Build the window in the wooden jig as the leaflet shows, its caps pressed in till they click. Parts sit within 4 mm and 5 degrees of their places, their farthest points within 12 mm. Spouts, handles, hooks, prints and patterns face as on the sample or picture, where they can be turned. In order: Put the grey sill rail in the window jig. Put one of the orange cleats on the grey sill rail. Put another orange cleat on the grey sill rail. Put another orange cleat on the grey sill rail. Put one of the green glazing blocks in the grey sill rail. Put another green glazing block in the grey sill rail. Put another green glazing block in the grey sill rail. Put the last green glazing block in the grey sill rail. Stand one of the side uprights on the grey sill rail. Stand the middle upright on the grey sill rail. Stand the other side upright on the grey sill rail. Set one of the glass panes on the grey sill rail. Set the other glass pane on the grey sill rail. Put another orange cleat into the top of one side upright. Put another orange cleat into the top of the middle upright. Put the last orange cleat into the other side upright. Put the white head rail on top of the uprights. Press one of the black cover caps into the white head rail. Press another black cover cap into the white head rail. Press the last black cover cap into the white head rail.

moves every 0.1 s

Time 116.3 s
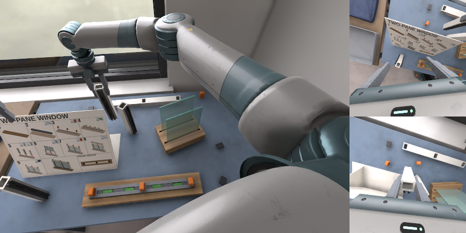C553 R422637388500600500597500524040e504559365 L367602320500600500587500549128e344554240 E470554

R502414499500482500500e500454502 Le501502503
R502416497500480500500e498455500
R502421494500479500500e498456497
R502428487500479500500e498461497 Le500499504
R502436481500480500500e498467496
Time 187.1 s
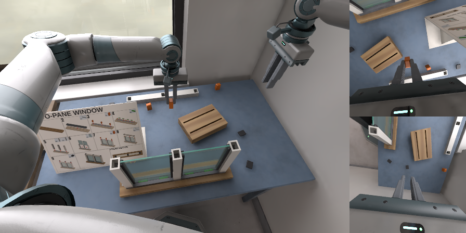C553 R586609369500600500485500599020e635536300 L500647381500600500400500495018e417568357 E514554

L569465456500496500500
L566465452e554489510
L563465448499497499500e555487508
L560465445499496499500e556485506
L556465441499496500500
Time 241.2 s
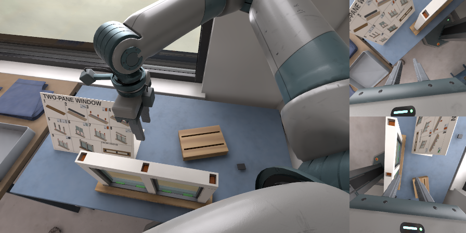C553 R478609323501600500518500598051e548531368 L381603297500600500571500430039e337550226 E477554

hold
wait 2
B500502498
R502499499 B500508492
B501516482
B502525472
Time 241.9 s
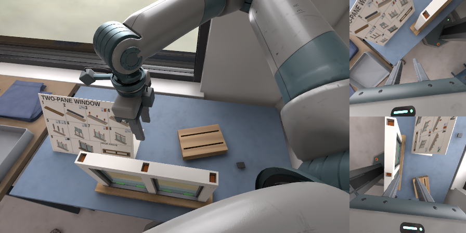C553 R478609323500600500518500598051e547531368 L380602297500600500571500430039e336550225 E477554

B503533463
B504541455
B506548447
B506554440
B507558434
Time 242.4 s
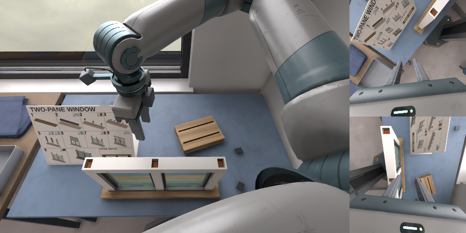C553 R478609323500600500518500598051e547531369 L381603297500600500571500430039e336550226 E477554

B508562430
B509565427
B508567425
B508567424
B509567424
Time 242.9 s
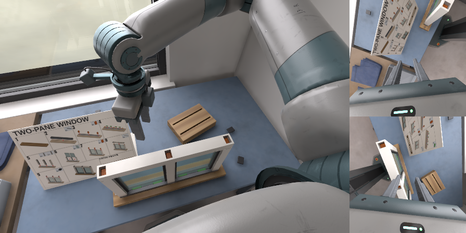C553 R478609323501600500518499598051e548531369 L381603297500600500571500430039e337550226 E477554

B509565427
B508562430
B507557435
B506552440
B505546448
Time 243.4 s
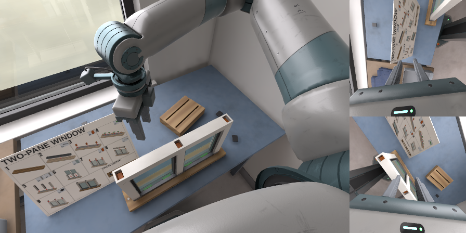C553 R478609323501600500518499598051e549531369 L381603297500600500571500430039e337550227 E477554

B504540455
B503533464
B502524472
B501515482
B500507492
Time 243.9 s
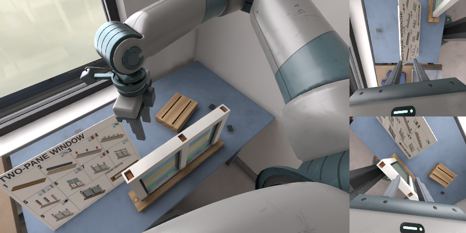C553 R479609323501600500518499598051e550531369 L381603297500600500571500430039e338550227 E477554

hold
hold
hold
hold
hold
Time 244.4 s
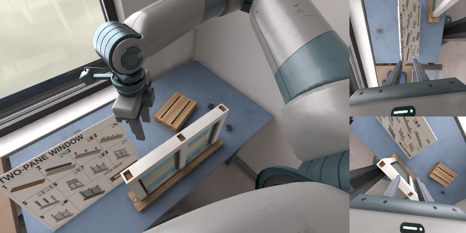C553 R478609323500600500518500598051e548531368 L381603297500600500571500430039e336550226 E477554

R504503505500500500510
R509507513
R518516527
R525523540500499500500
R531531552500498500500
